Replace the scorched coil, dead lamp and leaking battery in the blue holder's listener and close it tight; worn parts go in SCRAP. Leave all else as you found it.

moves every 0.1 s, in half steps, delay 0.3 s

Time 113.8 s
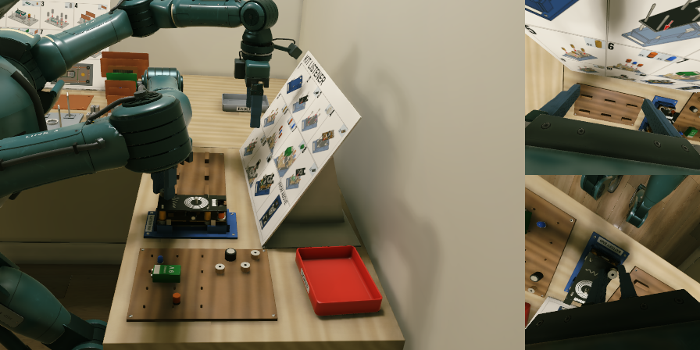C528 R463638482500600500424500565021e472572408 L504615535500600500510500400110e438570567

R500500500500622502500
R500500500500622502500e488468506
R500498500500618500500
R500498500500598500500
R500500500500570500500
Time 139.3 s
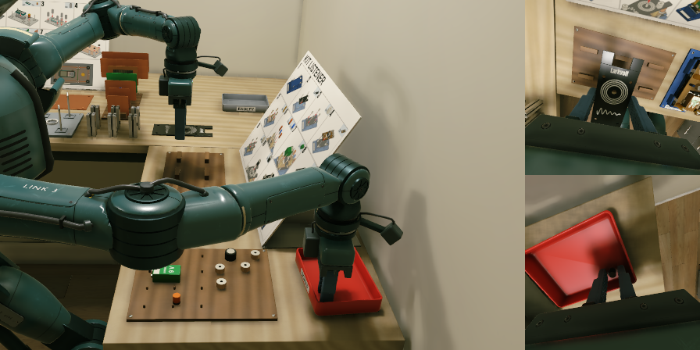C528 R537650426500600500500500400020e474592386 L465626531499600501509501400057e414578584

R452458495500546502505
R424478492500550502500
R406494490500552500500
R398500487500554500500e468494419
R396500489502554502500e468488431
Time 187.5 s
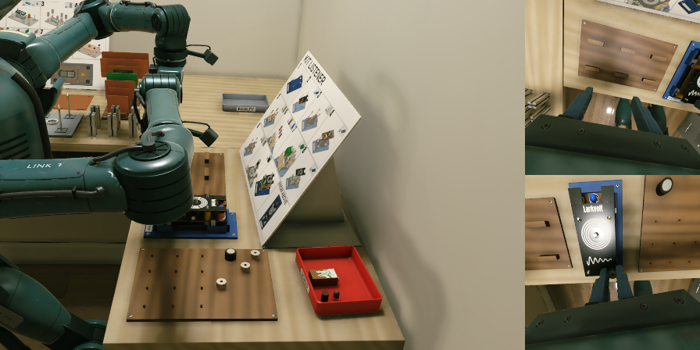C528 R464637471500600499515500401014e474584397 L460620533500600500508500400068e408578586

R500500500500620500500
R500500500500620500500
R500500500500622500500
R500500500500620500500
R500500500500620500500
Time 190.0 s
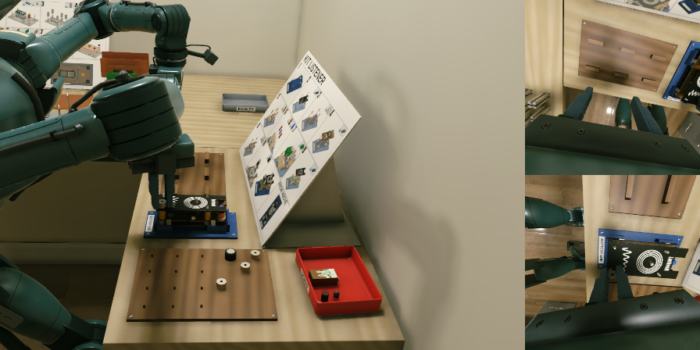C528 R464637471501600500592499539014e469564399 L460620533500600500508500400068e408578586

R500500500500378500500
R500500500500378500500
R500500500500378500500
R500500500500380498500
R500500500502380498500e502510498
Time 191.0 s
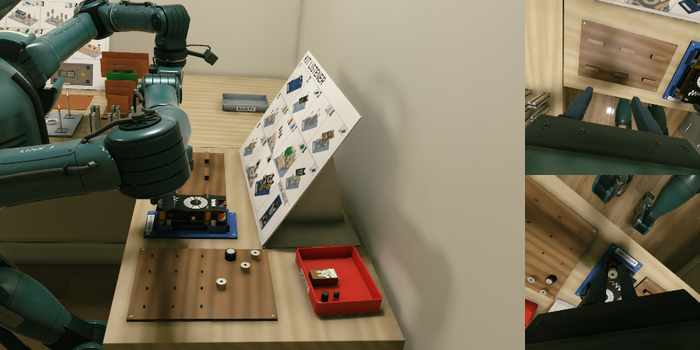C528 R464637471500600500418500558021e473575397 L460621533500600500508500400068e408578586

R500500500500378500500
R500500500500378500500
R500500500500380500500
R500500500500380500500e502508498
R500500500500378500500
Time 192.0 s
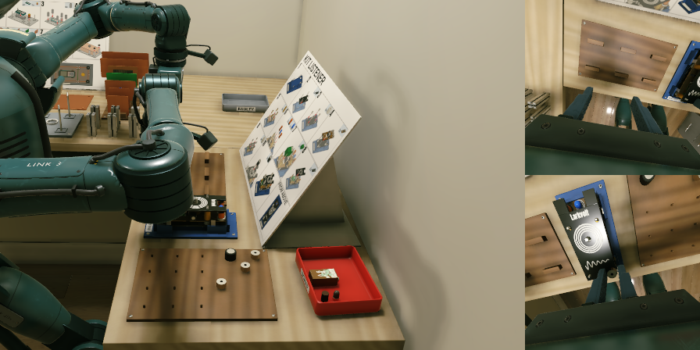C528 R464637471500600499505499400021e474583397 L460621533500600500508500400068e408578586

R500500500500404500500
R500500500500438500490
R500500500500512500500e500494498
R500500500500580500500
R500500500500616500500
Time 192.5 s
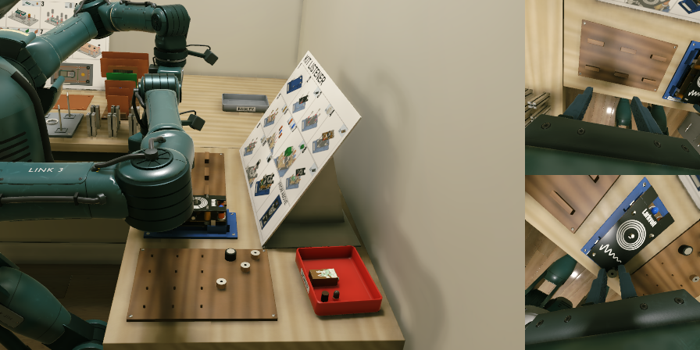C528 R464637471500600500591500459021e474586397 L460620533500600500508500400068e408578586

R500500500500622500500
R500500500500622500495
R500500500500622500500e498486498
R500500500500622502500
R500500500500622502500
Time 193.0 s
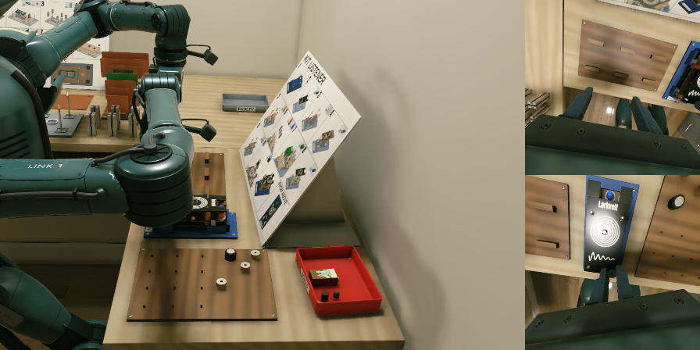C528 R464637471500600500535500406014e474585397 L460621533500600500508500400068e408578586

R500500500500620500500
R500500500500622500500
R500500498500622500500e496480500
R500500498500622500500
R500500498500622502500
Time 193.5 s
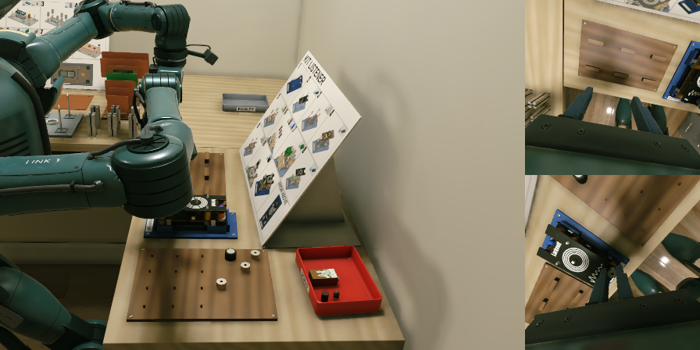C528 R464637471500600500432500427014e474582397 L460620533500600500508500400068e408578586

R500500500500622502500
R500500500498622502500
R500500500498622500500
R500500500500622500500
R500500500500622500500
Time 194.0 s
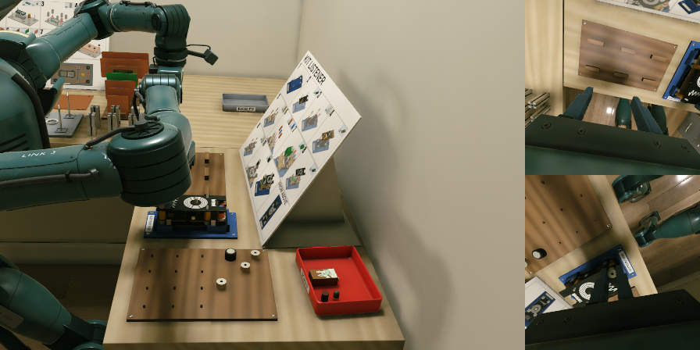C528 R464637471500600501402500519014e473577397 L460620533500600500508500400068e408579586

R500500500500620500500
R500500500500620500500
R500500500500622500500e494474502
R500500500500622500500
R500500500500622500500
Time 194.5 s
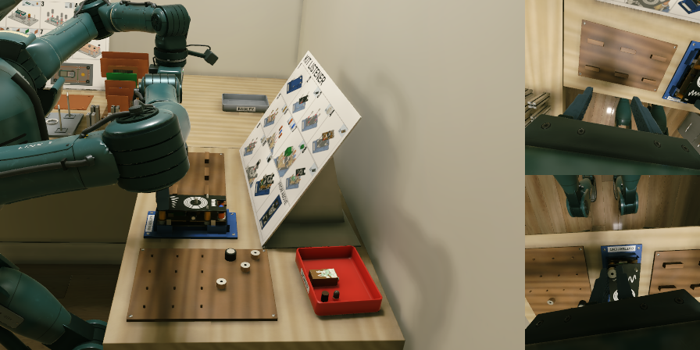C528 R464637471500600500485500599014e472573397 L460620533500600500508500400068e408579586

R500500500500616500500
R500500500500596500500
R500500500500562500510
R500500500500488500507
R500500500500420500500
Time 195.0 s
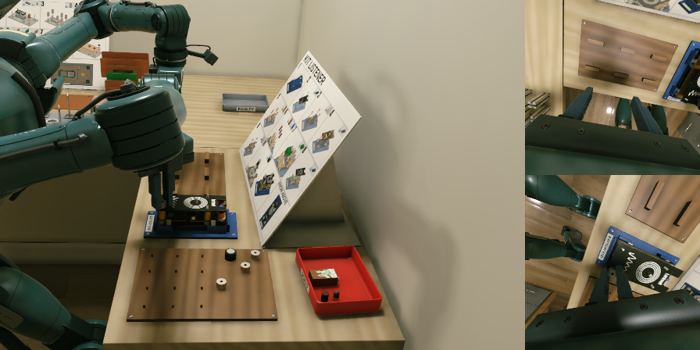C528 R464637471501600500580499559014e470567398 L460621533500600500508500400068e408578586

R500500500500386500500
R500500500500380500500
R500500500500376500500
R500500500500378500500e504516498
R500500500500378500500
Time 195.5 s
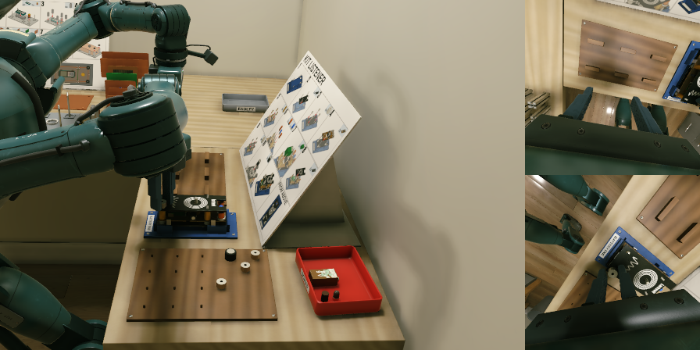C528 R464637471500600500548500588021e471569398 L460620533500600500508500400068e408578586

R500500500500378498500
R500500500500380498500
R500500500500380500500
R500500500500378500500
R500502498500378500500
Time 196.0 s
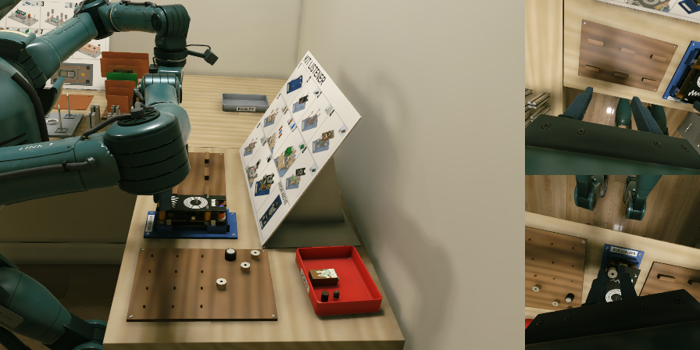C528 R464637471500600500442500581021e472574397 L460620533500600500508500400068e408578586

R500500500500378500500
R500500500500378500500e502510500
R500500500500378500500
R500500500500378500500
R500500500500378500500
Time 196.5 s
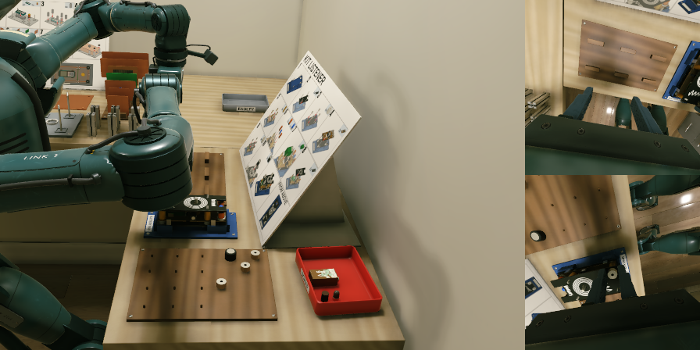C528 R464637471500600500401500484021e473579397 L460620533500600500508500400068e408578586

R500500500500378500500
R500500500500378500500
R500500500500378500500
R500500500500378500500
R500500500500378500500e500502502
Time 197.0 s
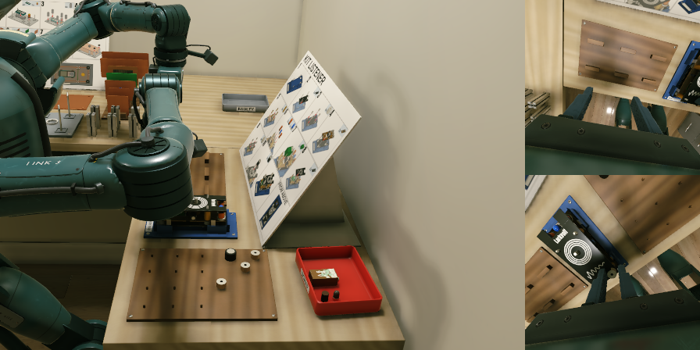C528 R464637471500600500461500408021e474582397 L460621533500600500508500400068e408578586

R500500500500378500500
R500500500500382500500
R500500500500404500500
R500500500500430500500
R500500500500462500500
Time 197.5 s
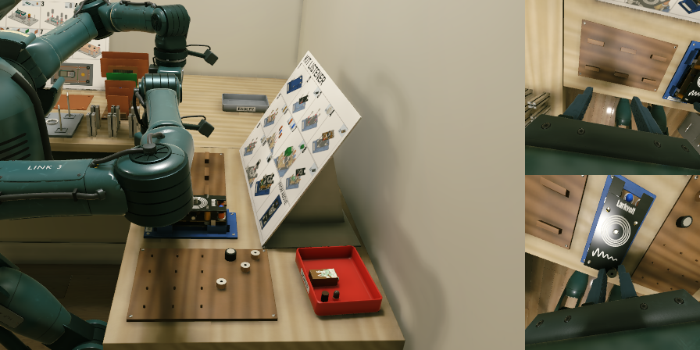C528 R464637471500600500574500433021e474585397 L460621533500600500508500400068e408578586

hold
hold
R500500500500550500490
R500500500500600500500
R500500500500620500500
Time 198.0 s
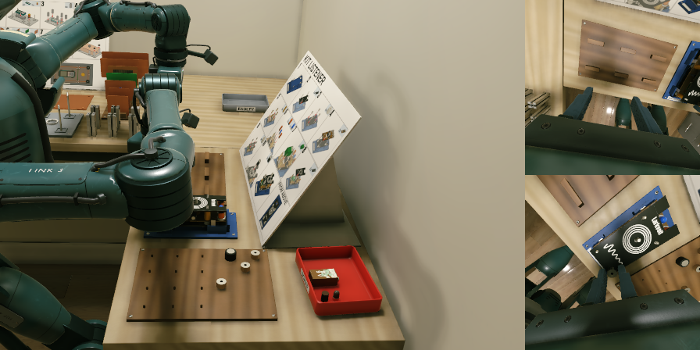C528 R464637471500600500595500470021e474586397 L460620533500600500508500400068e408578586

R500500500500622500500
R500500500500620500500
R500500500500620500495e498484500
R500500500500622500504
R500500500500622500500
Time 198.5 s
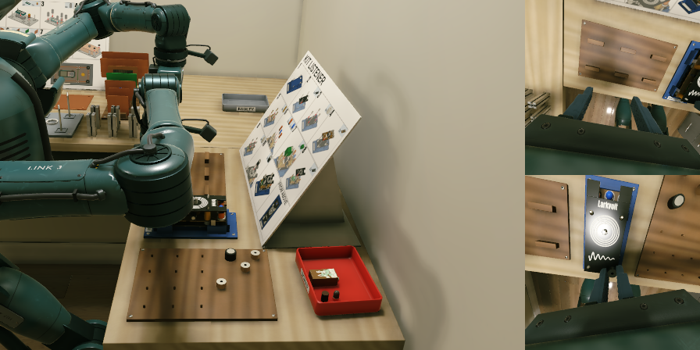C528 R464637471500600500535500406015e474585397 L460620533500600500508500400068e408578586

R500500498500622502500
R500500498500622502500
R500500498498622500500
R500500498498622500500
R500500498500622500500
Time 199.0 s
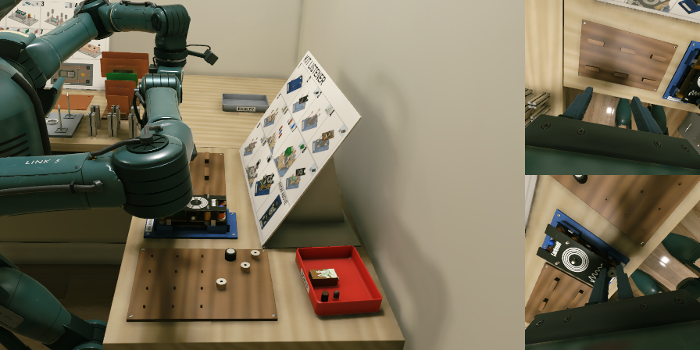C528 R464637471500600500431500427015e474582397 L460621533500600500508500400068e408578586

R500500498500622500500e496478500
R498500498500622500500
R498500498498622502500
R498500498498622502500
R498500500498622500500
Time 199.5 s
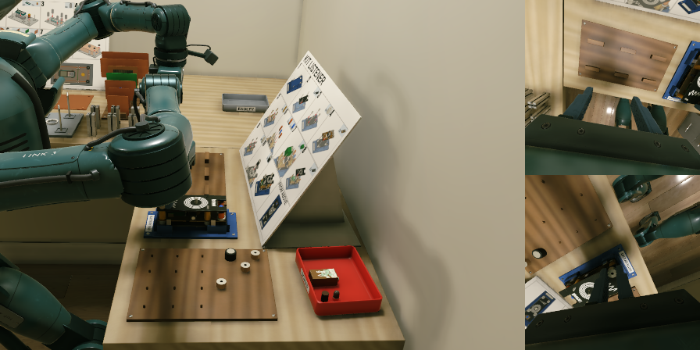C528 R464637471500600501405500530015e473578397 L460620533500600500508500400068e408578586

R498500500500622500500
R498500500500620500500
R498500500500620502500
R498500500500622502500
R498500500500622500500e492472504
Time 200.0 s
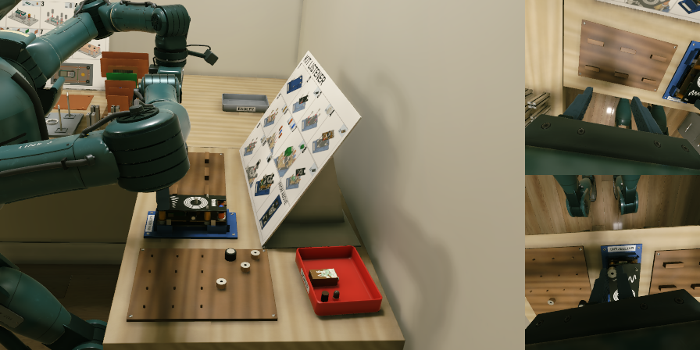C528 R464637471500600500475500597015e472573397 L460621533500600500508500400068e408578586

R498500500500618500500
R500500500500596500500
R500500502500562500510
R500500502500490500506
R500498500500420500500
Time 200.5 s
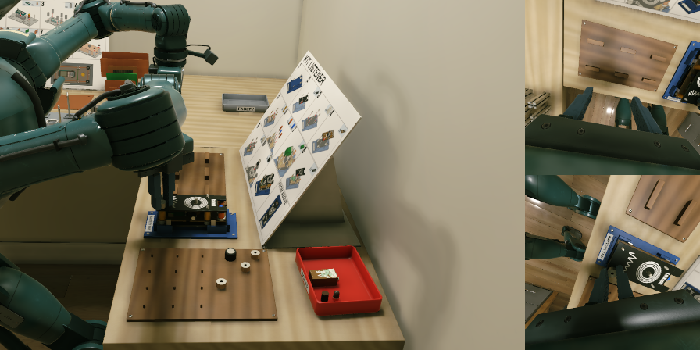C528 R464637471501600500581499559015e470567398 L460620533500600500508500400068e408578586

R500500498500384500500
R500500498500378500500
R500500500500378500500
R502500500500380500500
R500500500500380500500
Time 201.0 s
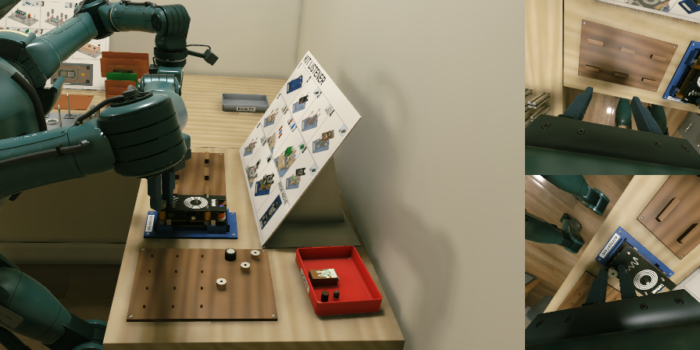C528 R464637471500600500547500588021e471569398 L460620533500600500508500400068e408578586

R500500502500378498500
R500500500500378498500e502510502
R500500500500378500500
R500500500500378500500
R500502500500378500500
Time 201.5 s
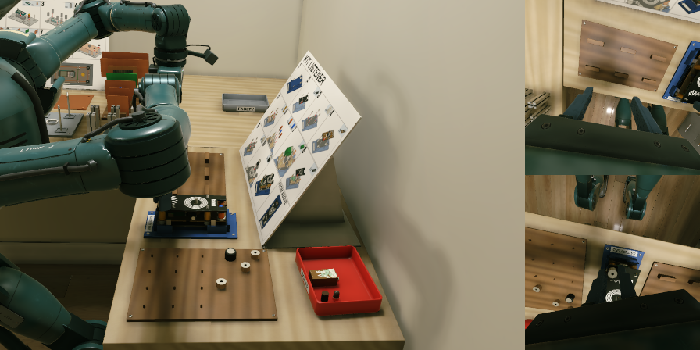C528 R464637471500600500442500581021e473575397 L460620533500600500508500400068e408578586

R500500500500378500500
R500500500500378500500
R500500500500378500500
R500500500500378500500
R500500500500380500500
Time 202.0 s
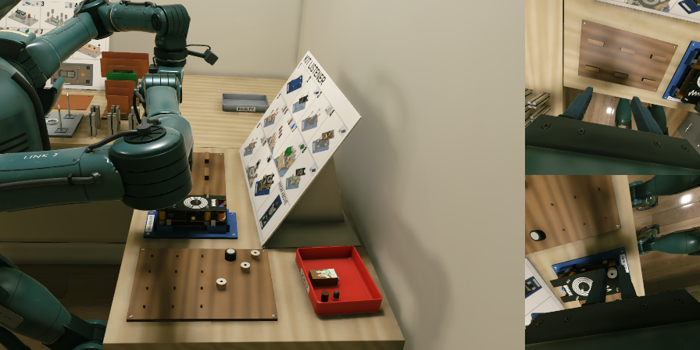C528 R464637471500600500401500483021e473579397 L460620533500600500508500400068e408578586

R500500500500378500500e500504502
R500500500500378500500
R500500500500378500500
R500500500500380500500
R500500500500380500500
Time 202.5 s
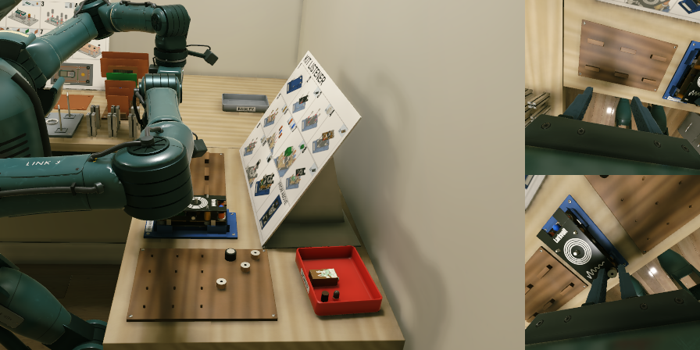C528 R464637471500600500462500408021e474582397 L460621533500600500508500400068e408579586

R500500500500378500500
R500500500500382500500
R500502500500404500500
R500500500500438500490
R500500500500510500500
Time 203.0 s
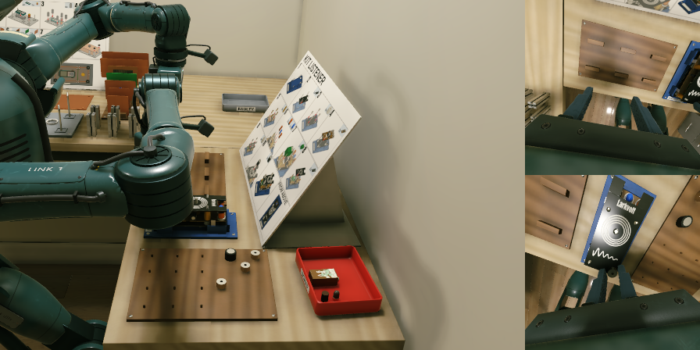C528 R464637471500600500574500432021e474585397 L460620533500600500508500400068e408579586

R500500500500580500500e500488496
R500500500500616500500
R500500500500622500500
R500500500500622500495
R500500500500622500504
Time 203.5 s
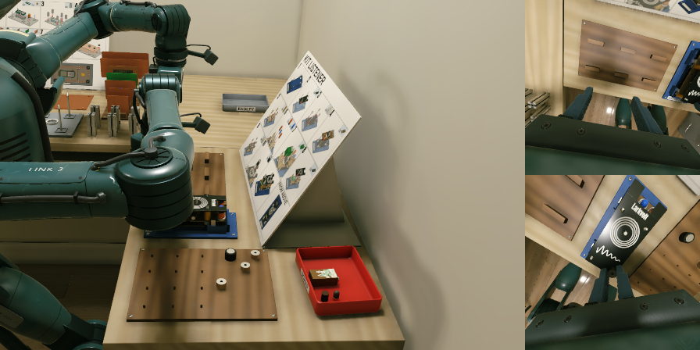C528 R464637471500600500572500431015e474586397 L460620533500600500508500400068e408578586

R500500500500622500500
R500500500500622500500e498486496
R500500500500622500500
R500500498500622502500
R500500500500622502500
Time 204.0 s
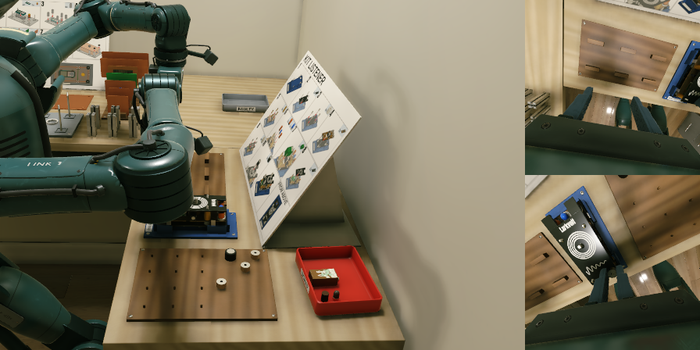C528 R464637471500600500480500402015e474583397 L460621533500600500508500400068e408578586

R500500500500622500500
R500500500500622500500
R500500500500622500500e496480500
R500500500500622502500
R500500500500620502500
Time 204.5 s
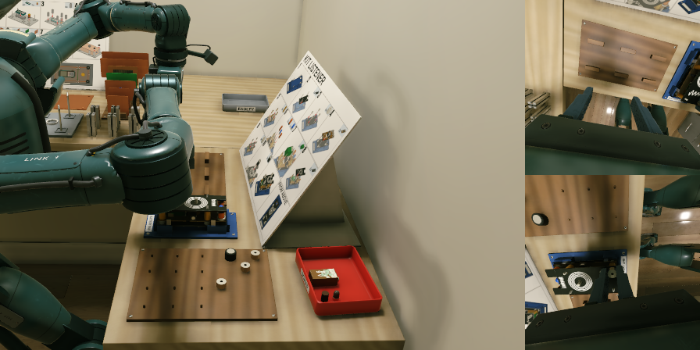C528 R464637471500600500401500486015e474580397 L460620533500600500508500400068e408578586

R500500500500620500500
R500500500498622500500
R500500500500622500500
R500500500500622500500
R500500498500622500500e494474502
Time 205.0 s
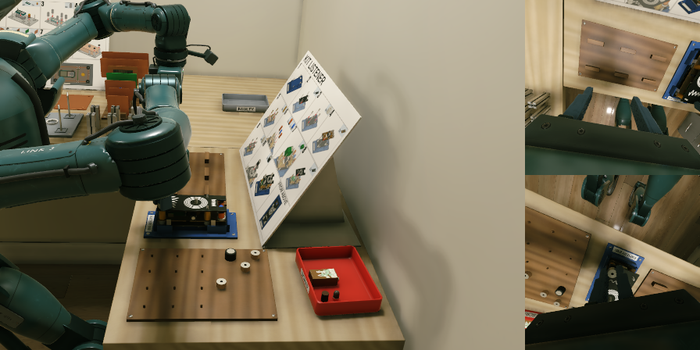C528 R464637471500600500444500583015e473576397 L460620533500600500508500400068e408578586

R500500500500622500500
R500500500500622500500
R500500500500618502500
R500500500500596502500
R500500500500570500500
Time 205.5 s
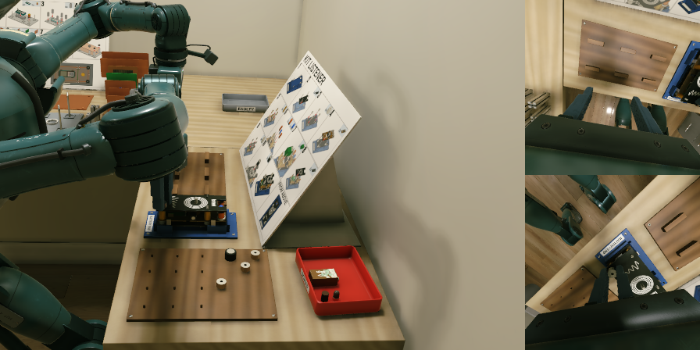C528 R464637471501600500550499587015e471570397 L460620533500600500508500400068e408578586

R500500500500538500500
R500500500500514500500
hold
hold
R500500500500450500510
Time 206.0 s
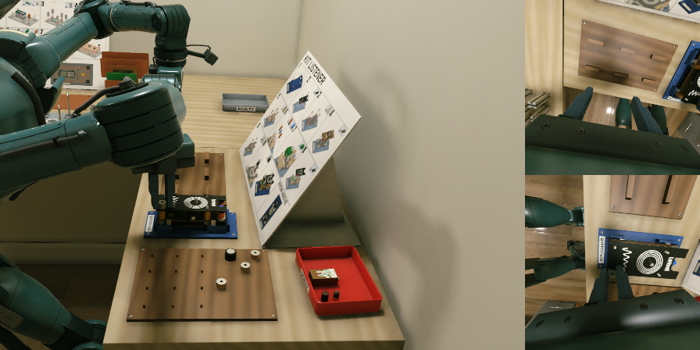C528 R464637471500600500592500539015e470566398 L460621533500600500508500400068e408578586

R500500500500400500506
R500500500500380500500
R500500500500380500500
R500500500500378500500
R500500500502378500500
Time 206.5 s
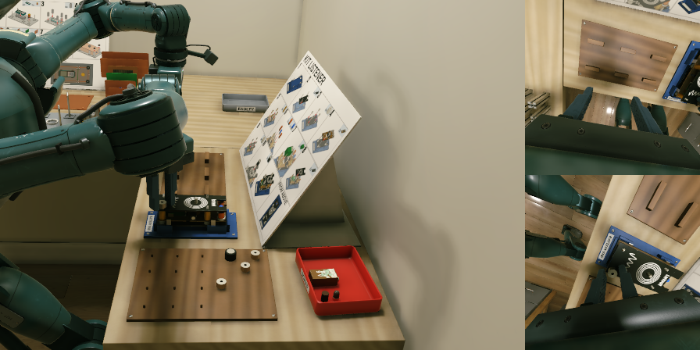C528 R464637471500600500566500575021e471568398 L460620533500600500508500400068e408578586

R500500500502378498500e502512500
R500500500500378498500
R500500500500378500500
R500500500500380500500
R500500500500378500500
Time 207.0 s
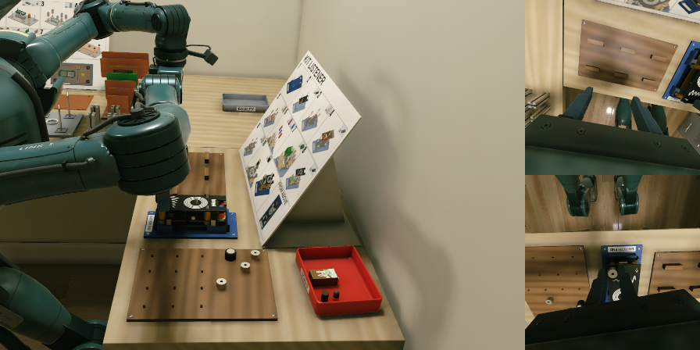C528 R464637471500600501461499592021e472574397 L460621533500600500508500400068e408578586

R500500500500378498500
R500500500500378500500
R500500498500378500500
R500500500500380500500
R500500500500380500500e502510498
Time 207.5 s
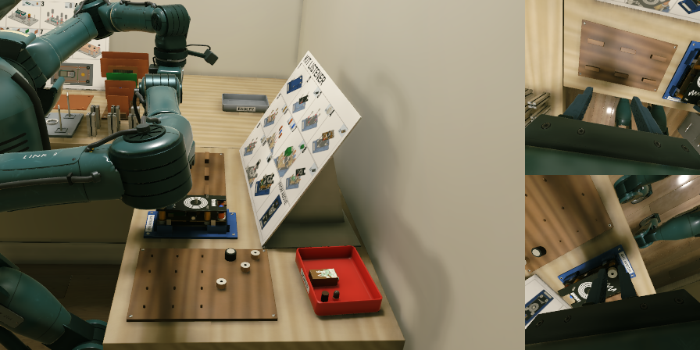C528 R464637471500600500400500505021e473579397 L460620533500600500508500400068e408578586

R500500500500378500500
R500500500500378500500
R500502500500378500500
R500500500500378500500
R500500500500378500500
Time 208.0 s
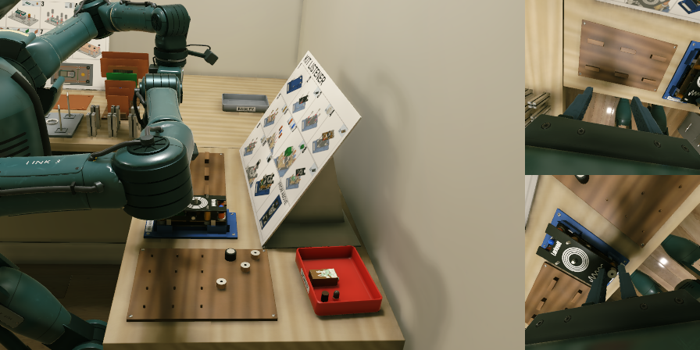C528 R464637471500600500451499413021e474582397 L460620533500600500508500400068e408578586

R500500500500378500500e500502502
R500500500500380500500
R500500500500382500500
R500500500500402500500
R500500500500430500500
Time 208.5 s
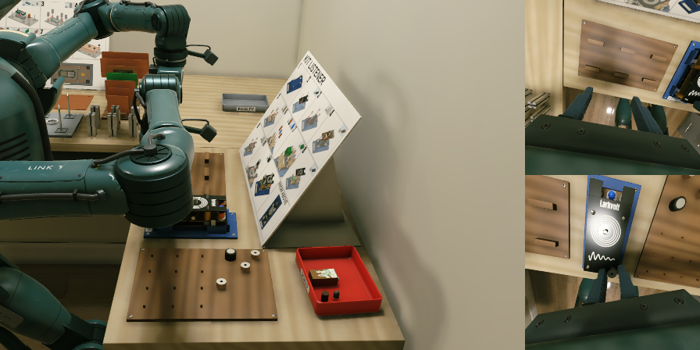C528 R464637471500600499548499412021e474585397 L460621533500600500508500400068e408578586

R500500500500462500500
hold
hold
hold
R500500500500546500479
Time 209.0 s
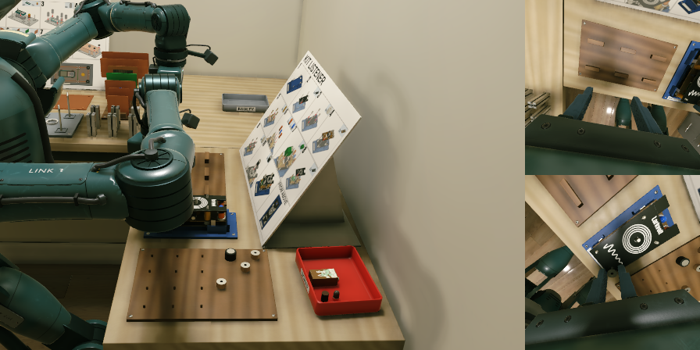C528 R464637471500600500595500470021e474586397 L460620533500600500508500400068e408578586

R500500500500592500500
R500500500500610500500
R500500500500610500500
R500500500500612500500
R500500500500612500500
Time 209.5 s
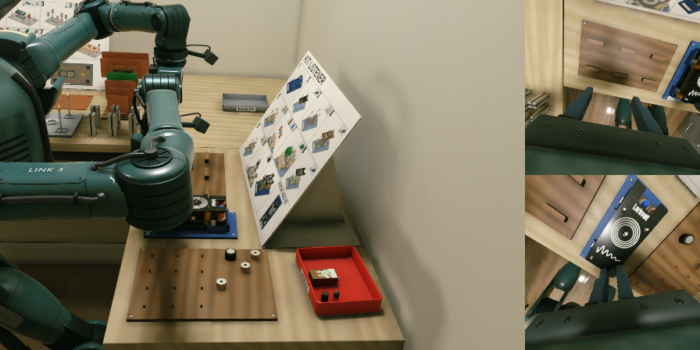C528 R464637471500600499575500433015e474586397 L460620533500600500508500400068e408578586

R500500500500612500500e498484500
R500500500500612500500
R500500500500612500500
R500500498500612500500
R500500498500612500500
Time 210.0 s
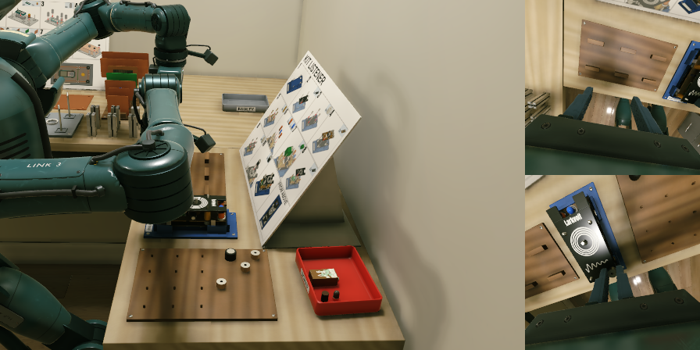C528 R464637471500600500482500402015e474583397 L460621533500600500508500400068e408578586

R500500498500610500500
R500500498500594502500
R500500498500580502500
R500500498498572500500
R498500498498570500500
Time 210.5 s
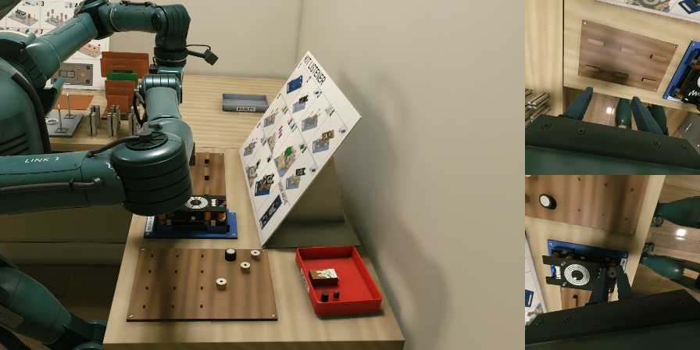C528 R464637471500600500407500463015e474581397 L460620533500600500508500400068e408578586

R498500498500572500500
R498500498500572500500
R498500498498570502500
R498500498498570502500e498486500
R498500498500570502500
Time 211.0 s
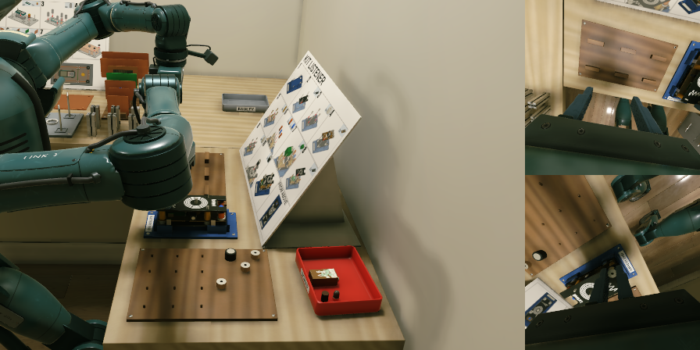C528 R464637471500600501404500529014e473579397 L460621533500600500508500400068e408578586

R498500498500570500500
R498500498500570500500
R500500500500570500500
R500500500500570502500
R500500500500572502500
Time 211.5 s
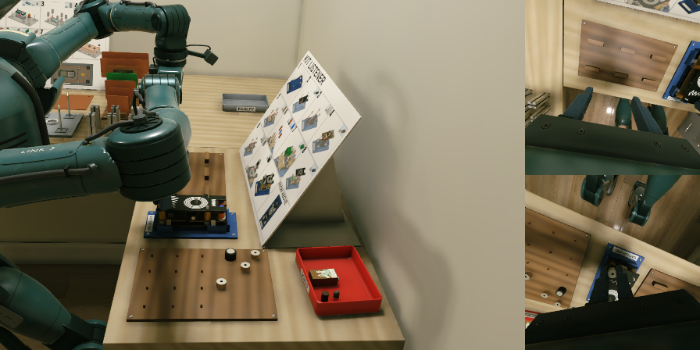C528 R464637471500600501441500580014e473576397 L460621533500600500508500400068e408578586

R500500500500572500500
R500500500500568500500
R500500500500552500500
R500500500500534500500
R500500500500526500500
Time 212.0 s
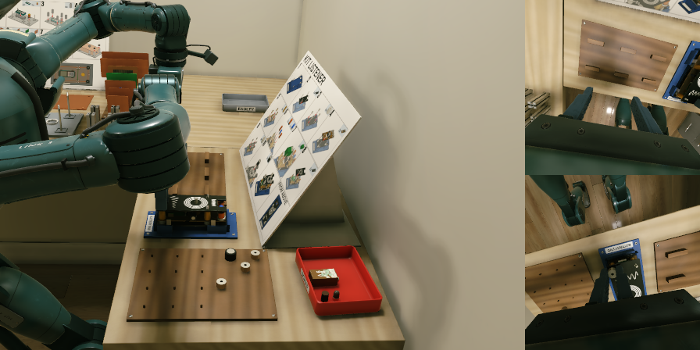C528 R464637471500600501495499600014e472573397 L460621533500600500508500400068e408578586

R500500500500524500500
R500500500500524500500
R500500500500524500500
R500500500500524500500e496488502
R500500500500524500500
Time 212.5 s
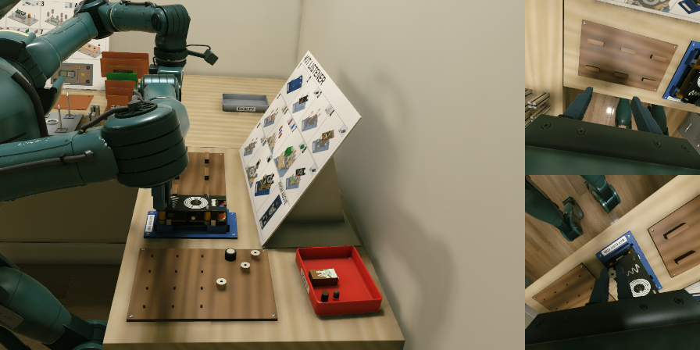C528 R464637471500600500530499595014e472572397 L460620533500600500508500400068e408578586

R500500500500526500500
R500500500500494500500
hold
hold
hold
